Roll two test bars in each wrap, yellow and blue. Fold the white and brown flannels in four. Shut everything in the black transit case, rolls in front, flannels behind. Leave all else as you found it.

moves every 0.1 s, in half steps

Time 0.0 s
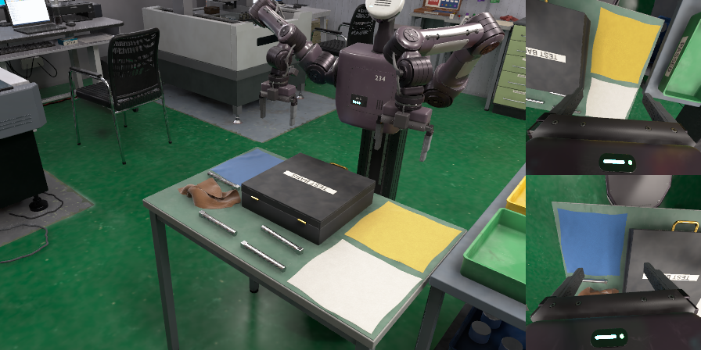C528 R516640611500600500583500445110e504561685 L594623513500600500583500445110e652555562

R503498501 L503498501
B503500498
B512500491
B524501483
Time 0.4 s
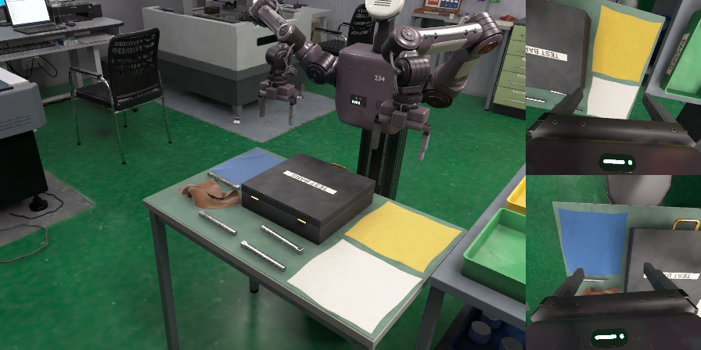C528 R514639611500600500582500443110e503561684 L591622511500600500582500443110e650555560

L495504497 B534501476
R494504496 B540501472
B543501469
B542501470
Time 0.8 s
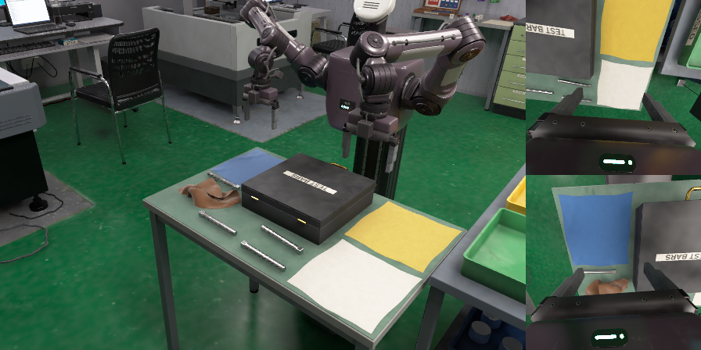C528 R500640604500600500577500436110e496561679 L567623498500600501577500436110e632555543

B537500473
B529500478
B520500485
hold
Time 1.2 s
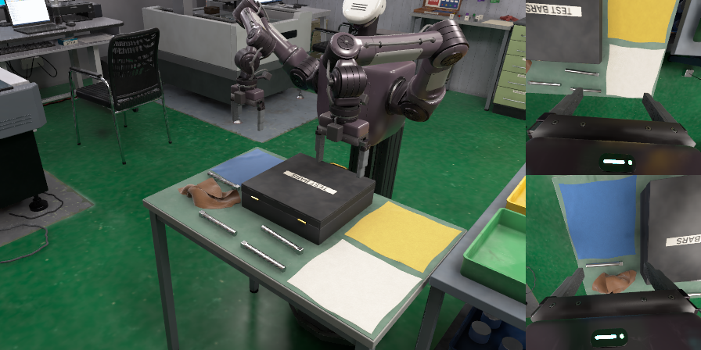C528 R490640601500600500573500432110e491561677 L551623492500600501573500432110e617555531

hold
hold
hold
hold
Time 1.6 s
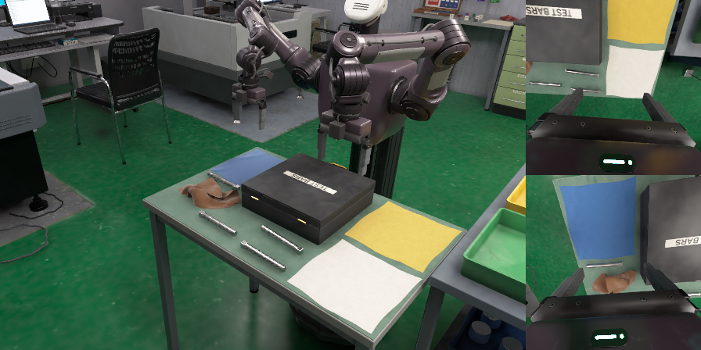C528 R491640602500600500573500432110e491561677 L553622493500600500573500432110e617555532

hold
hold
hold
hold
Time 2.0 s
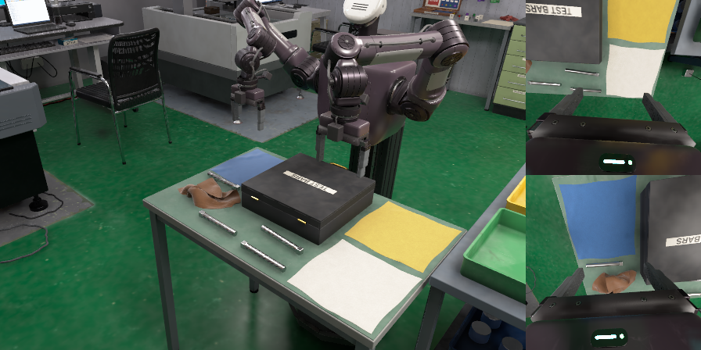C528 R491640602500600500573500432110e490561677 L552623492500600500573500432110e617555531

hold
hold
R500492500e498490494 L500492500e493494498
R501476502e498474494 L503476501e494478500
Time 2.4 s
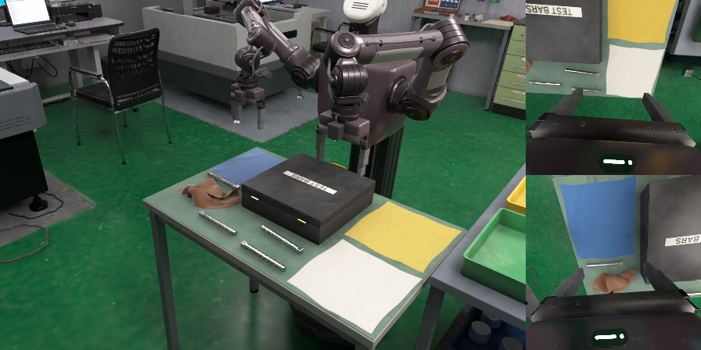C528 R491639602500600500573500432110e490560677 L552621492500600500573500432110e617554531

R503458501e501462496 L503458503e494464500
R505448503e501456496 L503448503e490458503
R503448501e503454495 L503448501e489456504
R501454502e500456494 L503454501e490460501
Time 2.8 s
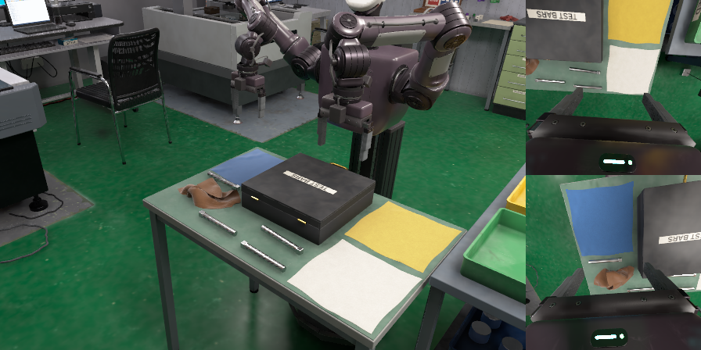C528 R491628602500600500573500432110e491551677 L552611492500600500573500432110e616545532

R501458502e498458494 L501460502e493462498
R503468501e496460495 L501468502e496464495
R503484501e496474493 L503482501e498476494
R503496501
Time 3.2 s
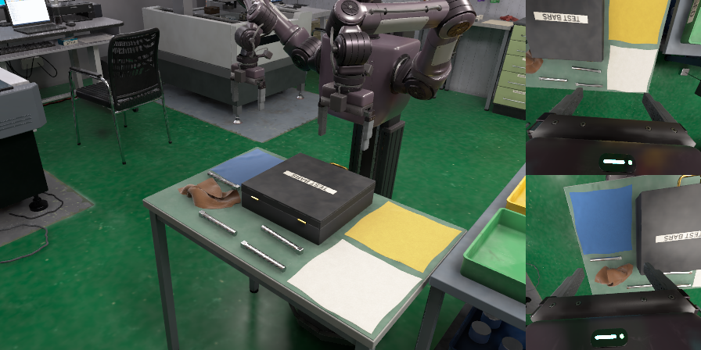C528 R491623602500600500573500432110e490543677 L552605492500600500573500432110e617537531

hold
L503500501
hold
R503498501500500500497 L503498501500500500497
R498506501500494500500 L494506506500506500500
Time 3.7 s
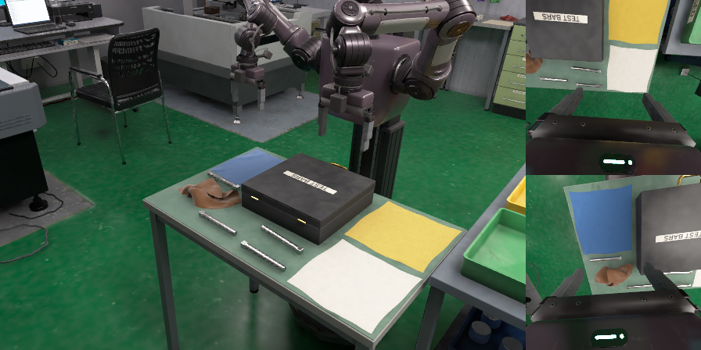C528 R491623602500600500573500432110e490543677 L552605492500600500573500432110e617537531

R491514499500486500492e487510492 L482520510500516500492e481498506
R485522499500480500500 L473528513500522500500e475498506
R483526499500478500495 L469530516502524499491e473506500
R482528497500476500500 L468536517502526499500
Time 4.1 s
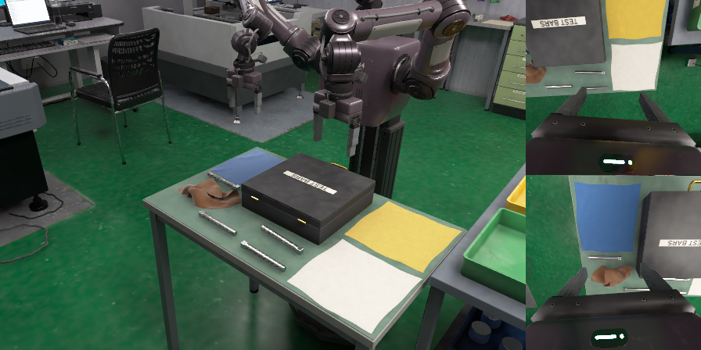C528 R488627601500600500582500443097e488545675 L546611495501600501563500422097e613537532

R482530497498472501494 L468538517500528500495
R480532498498472501500e484518488 L466540517500530500500
R480534496500470500494e479524486 L466542517502532499494
R480536496501468502500e480522483 L466544517502532499500
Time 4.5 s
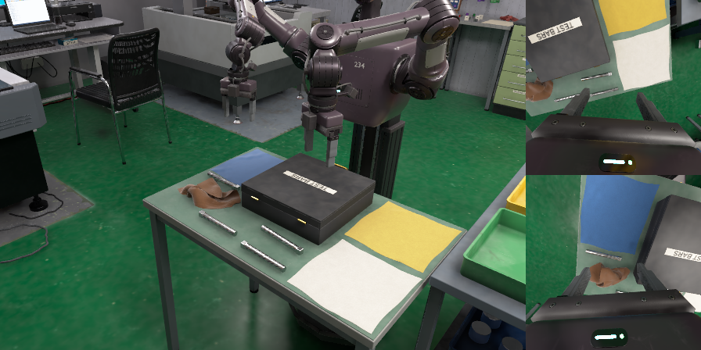C528 R483635600501600500592500462085e485549674 L538620498502600502543501410086e606540531

R480536496501468502495e486514483 L466546517502532499494
R482534497500470500500e485516486 L466544517503534501500e463528491
R484534497500470500494e481524487 L469546516503534501495e465536484
R484534495498470501500e483522487 L473546515503532501500e466534486
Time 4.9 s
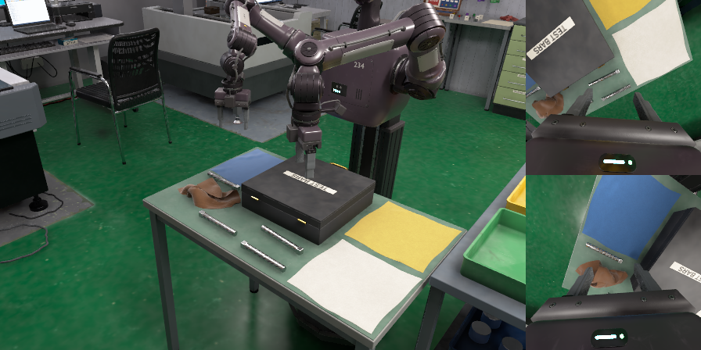C528 R478643599500600500599500485074e481554671 L531631502503600503519502402075e599546529

R484536497498470501496 L475546514503530501495e468532491
R487534498500470500500e486518483 L479544513500530500500e470534491
R489530497501472502495e484524484 L485542511500530500496e474536490
R492530496501472502500e487520485 L489540510503528501500e476532491
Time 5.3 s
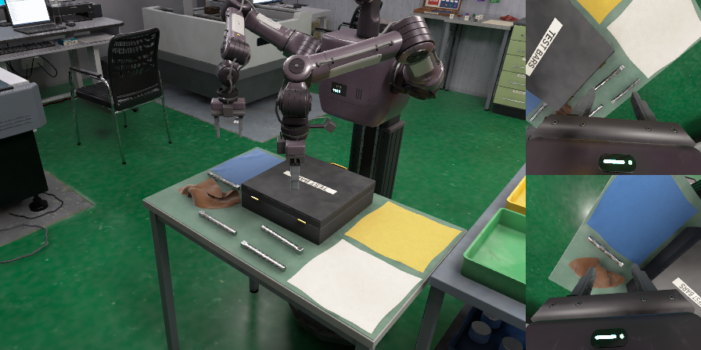C528 R475651598500600500600500508065e478558669 L525641504504600503496503400066e594553527

R492530496500472500495e487520485 L490542509503526501495e479530492
R492532496500472500500e485526486 L492546509503528501500e478534490
R492534496498472501495e486530488 L494548508503530501495e478538490
R492534496498470501500e489524487 L494550508503530501500e477536495
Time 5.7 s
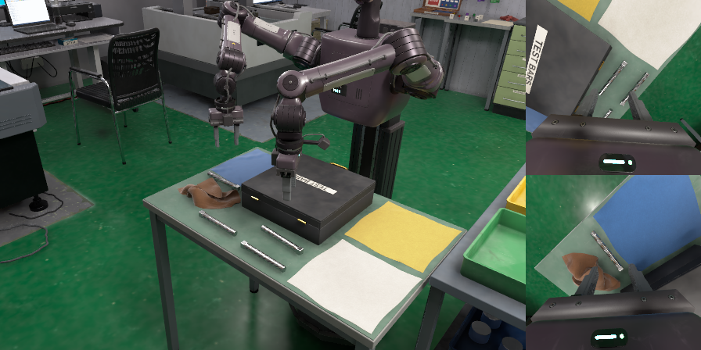C528 R472659597500600500596500529055e475564667 L523651506504600505474506404056e590559525

R494534496500470500495e488522483 L494550506503530501495e477536495
R494534496500470500500e488528483 L494550506503530501500e477540495
R492534496501470502496e487530487 L494550506501530502496e477542495
R495534497501472502500e491524486 L494548508501530502500e479538499
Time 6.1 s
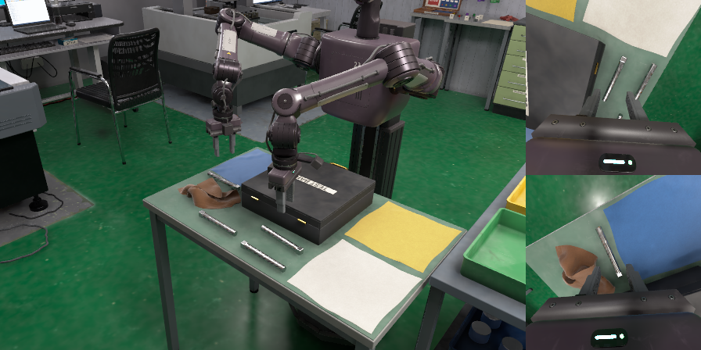C528 R470667596500600500586500551046e473569665 L520663507505600505452507412047e587567523

R495532497500474500497e493520485 L496544508503528501496e479536500
R497528497500474500500e494518487 L497540505503524501500e480540498
R497524497498478501500e493520490 L497536505503522501500e483538499
R497520499498482501500e493520492 L499532504500518500500e485528505
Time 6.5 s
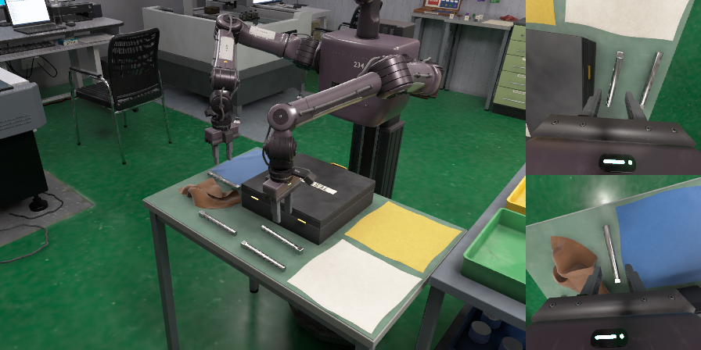C528 R469673595500600500575500566043e472574663 L519672509505600506436508423043e584574522

R498518501500484500497e495518491 L501528504500514500497e485522505
R500512500500488500500e497512490 L501518502501510502500
R502506499500494500500 L503510501501508502500
R502502499501496502500 L503504501
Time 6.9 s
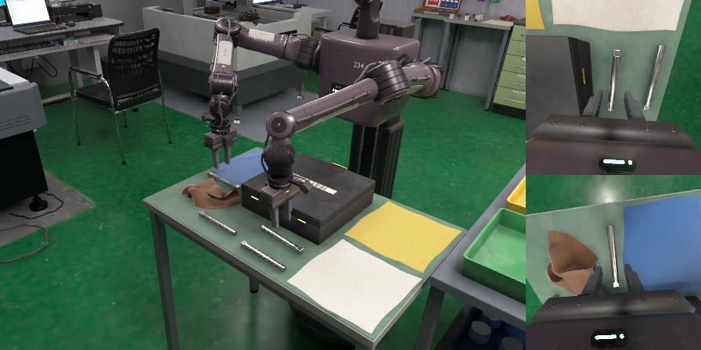C528 R468677595500600500569500573040e471576663 L518677509506600506430508429040e583577523

L503500501
R503498501500500500500
hold
hold
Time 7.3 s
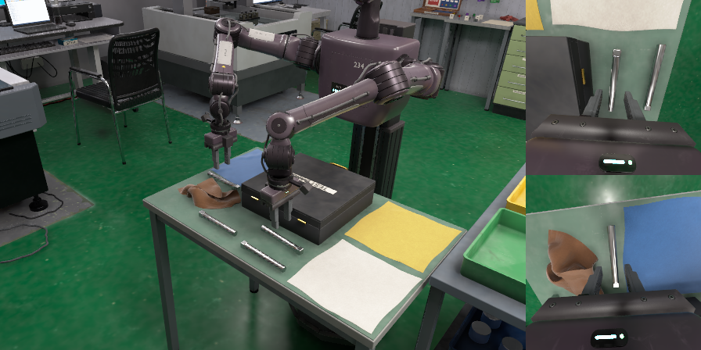C528 R468677595500600500568500573040e471576663 L518677509506600506429508430040e583577523

hold
R504496501 L504498501
L506496500
R504496501
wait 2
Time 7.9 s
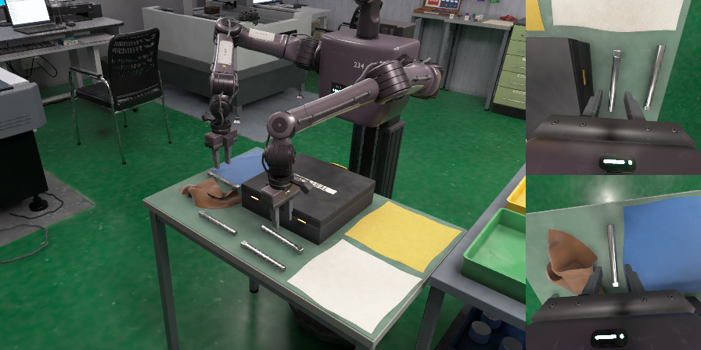C528 R468676595500600500568500573040e471576663 L519676509505600506429508430040e583577522

R502510499 L503512503
R502524499500500500497 L503524503
R504530501e494524489 L503530503
R504530501e494530494 L505530503
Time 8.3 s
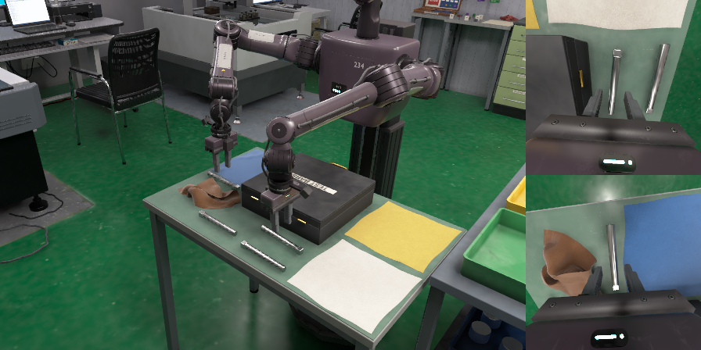C528 R469681595500600500568500573040e470579662 L519681510506600506429508430040e582579522

R503532501 L506532504500500500500
R502532499 L503532503
R502530499 L503530503e490538503
R502528499 L505528503e496540499
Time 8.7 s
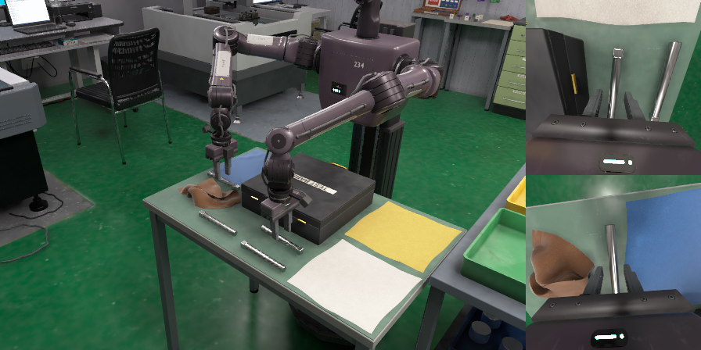C528 R468688595500600500568500573037e470583660 L519688510506600506429509430040e581585522

R504524501 L505526503
R504518501 L505520503
R503514501 L503512503
R501508502 L503506501500500500500
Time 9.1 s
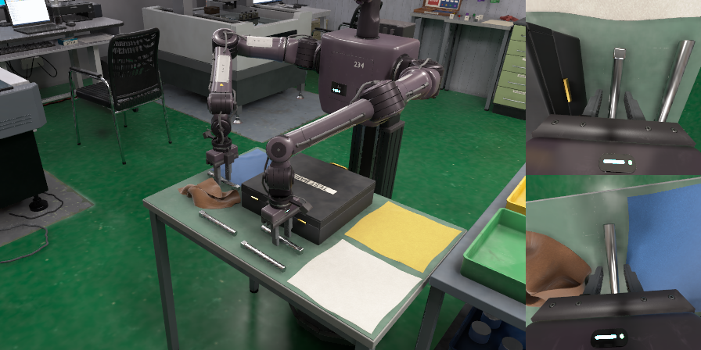C528 R469693595500600500568500573037e469585659 L519693511506600506429508430040e581589522

L503504501
hold
R504498499
hold
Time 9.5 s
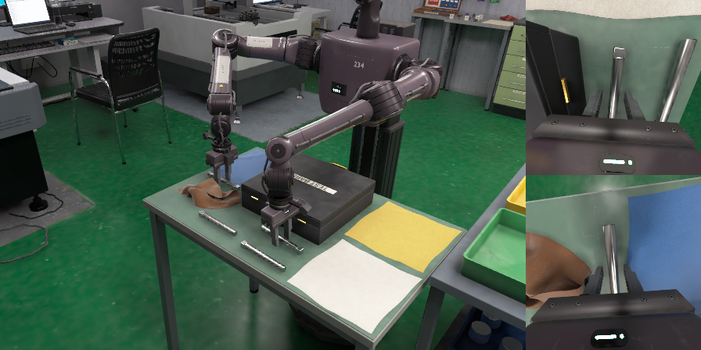C528 R469694595500600500568500573037e469585659 L519694511506600506429509430040e581589522

R502498499500500500491 L504498501500500500492
hold
R503498501
hold
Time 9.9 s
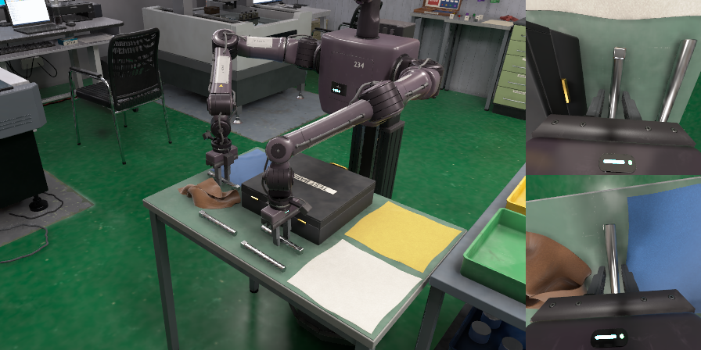C528 R469694595500600500568500573028e469585659 L519694511506600506429509430032e581589522

hold
hold
R503498501500500500487 L503500501500500500484
hold
L504498501
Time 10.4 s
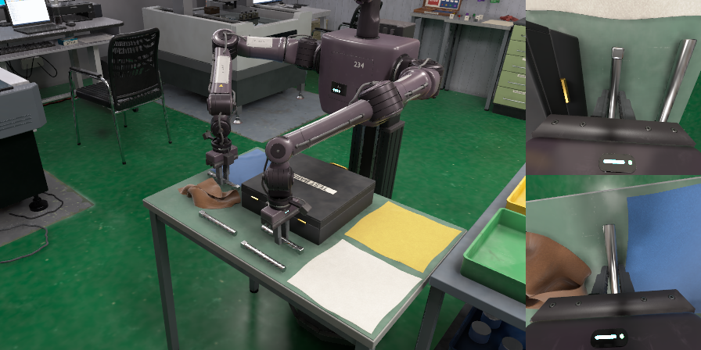C528 R469694595500600500568500573018e469585659 L519694511506600506429509430018e581590522

hold
R502498499500500500491 L504498501500500500491
hold
hold
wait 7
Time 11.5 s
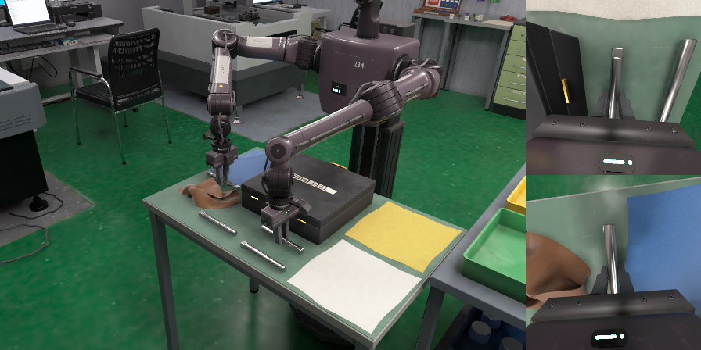C528 R468694595501600500568499573018e469585659 L519694511506600506429509430018e581589522

R503492501 L501486497
R504486501 L501472496
R504478501 L502460493501498502500
R505476503 L504456494
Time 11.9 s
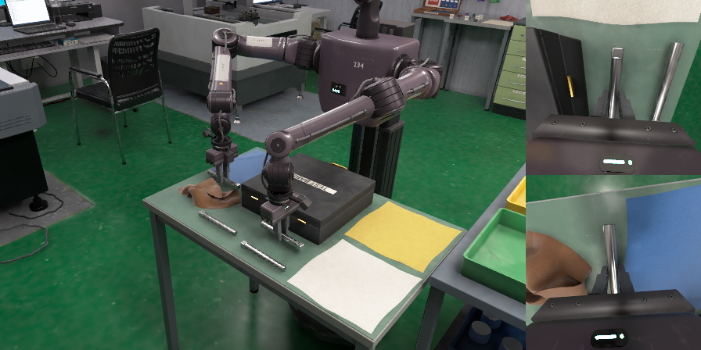C528 R469691595501600500568499573018e470585660 L519688509506600507430509429018e582587522

R505472503 L506456494500498500500
R505472503 L508456493
R505476503 L510462493
R504478501 L511466490500498500500
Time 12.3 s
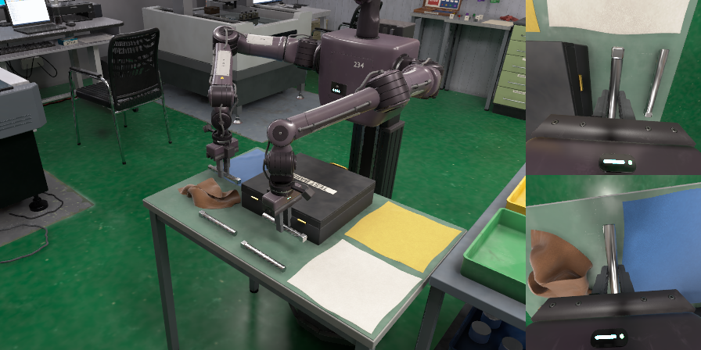C528 R469686596501600500568500573018e470583662 L520680508506600506430509429018e584582521

R507480502 L520470485
R508482504 L533472479500498500500
R508486504 L549476470
R508488504 L561476461500498500500
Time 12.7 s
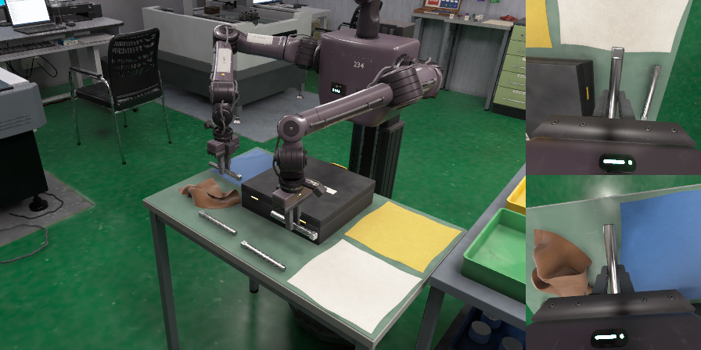C528 R470684596501600500568500573018e470582663 L528674502506600507431509428018e590578517

R510492505501498502500 L573476453500496500500
R513494508 L578478450e556482480
R517496513 L583482452500498500500e555484482
R520498517 L581484457e556490484
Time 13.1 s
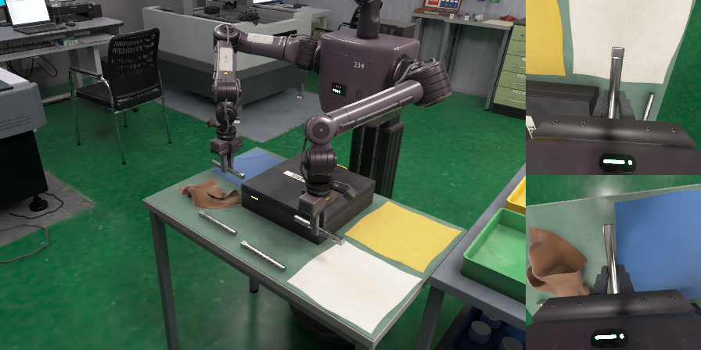C528 R473683598500600500567500574018e470582665 L545671491506600507433509426018e605574512

R523498520 L574488463500498500500e551492488
R526498523 L571492473e546494492
R529498526 L568494484e548496493
R532498528 L568500497e551498494
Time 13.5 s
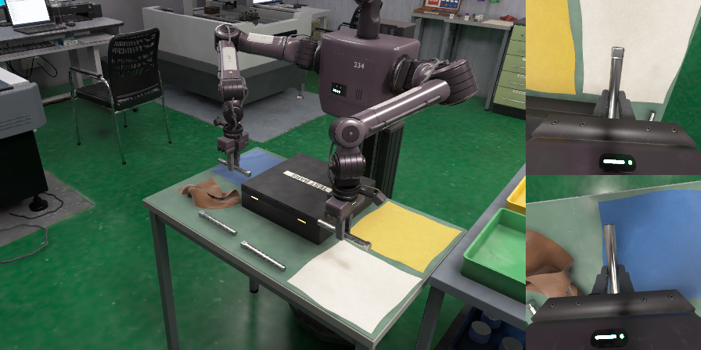C528 R479684603500600500567500574018e471583669 L560670486506600507433509426018e618572509

R532496528 L574504508
R533498529e503500516 L581506518
R535498531e504500518 L583508528
R534498529e503502522 L581510537
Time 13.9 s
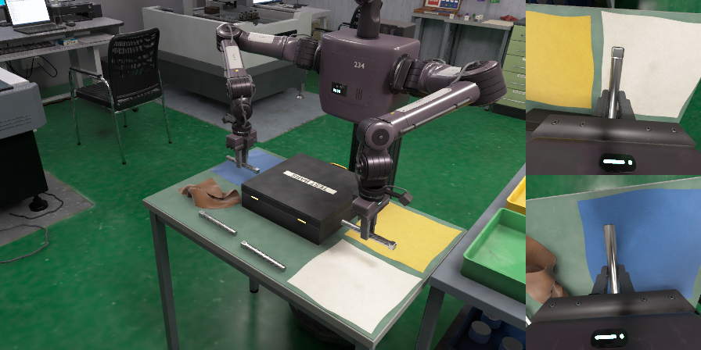C528 R486684609500600500567500574018e471583674 L577672490505600507433509426018e635573509

R533498529e503504522 L575512545
R530498528e503502516 L567512550
R528500527499498498500 L560514556
R524500524 L558516561
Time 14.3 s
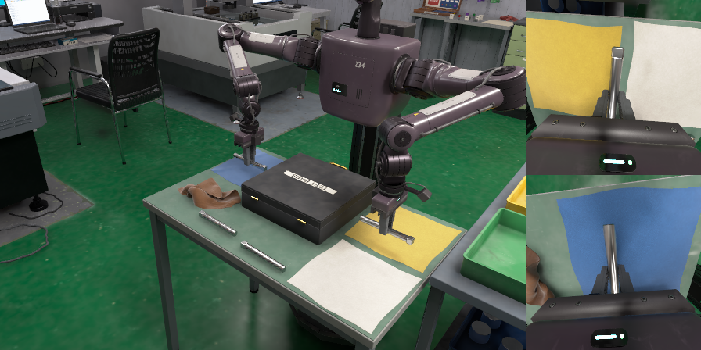C528 R492684615500600500567500574018e473584679 L591676501505600507433508426018e652577512

R522500522500500500500 L559518567e561536520
R521498519 L560520569e567542525
R515498514 L557522566e559544527
R512500511 L553522559e549540528
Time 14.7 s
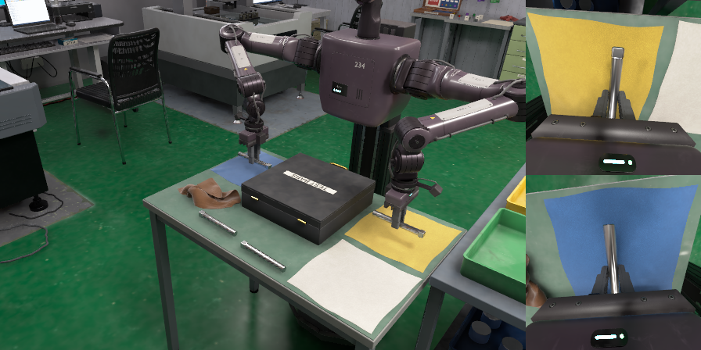C528 R496684618500600500567500574018e473585682 L604681515505600507433509426018e667586518

R507504508 L543520547e539534523
R504506505 L527520533e524524515
R503512503e498512501 L517520520
R504516505e499518496 L509520510
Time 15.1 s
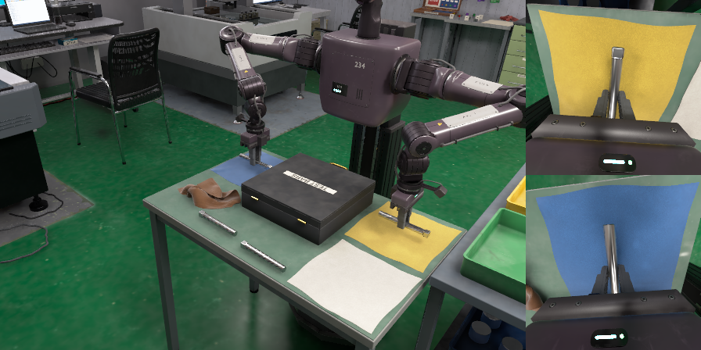C528 R497687619500600500567500574018e473587682 L609686521506600507433509426018e673591522

R502518506 L506520504
R501518504 L504522507
R503516503 L504520505
R503516503 L503516503
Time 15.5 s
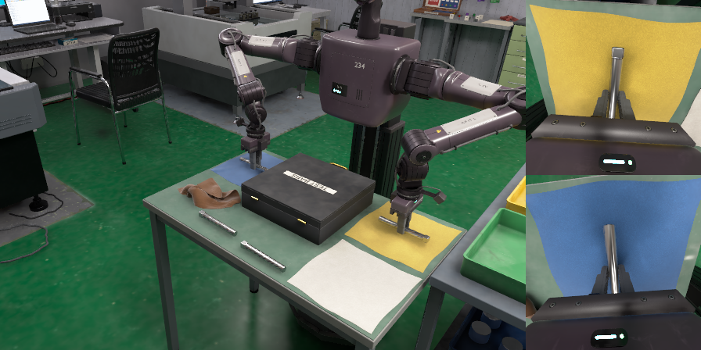C528 R497691620500600500567500574018e473589682 L610691522506600507433509426018e673592522

R501510504e497514499 L501510504
R501506504e499510503 L501506504e495506497
Re499508503 L501502502
R502498499
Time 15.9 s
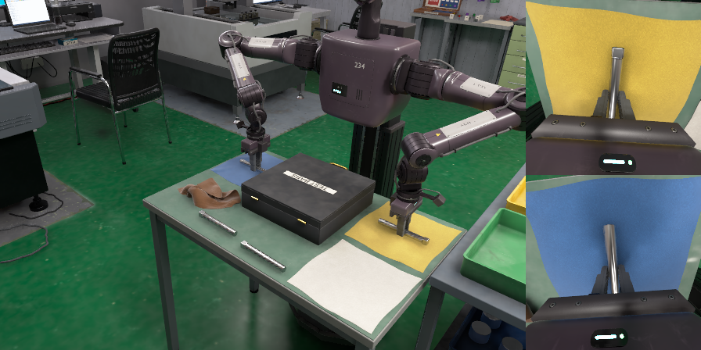C528 R497693620500600500567500574018e473591682 L610693522506600507433509426018e673593522

hold
hold
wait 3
R499496503
R499498503 L499496503
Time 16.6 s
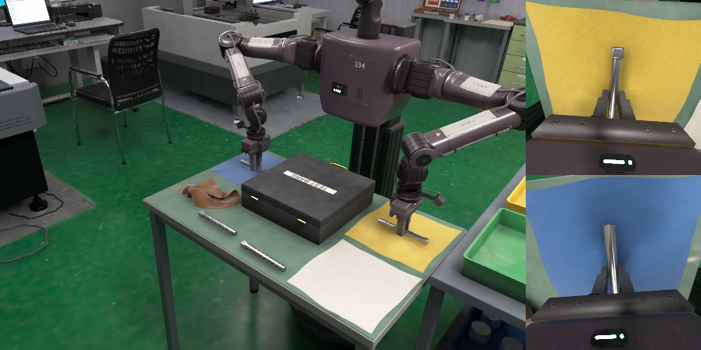C528 R497693620500600500567500574018e473592682 L610693522506600507433509426018e672593522

hold
hold
hold
R501498502500500500518 L501500504500500500518
hold
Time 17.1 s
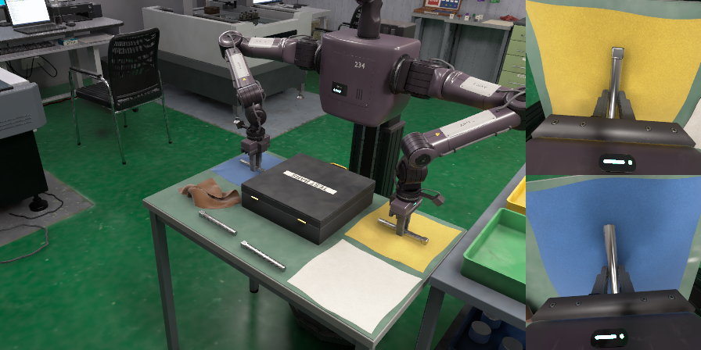C528 R497693620500600500567500574018e473592682 L610693523506600507433509426018e672592521

hold
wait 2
R501500502
hold
hold
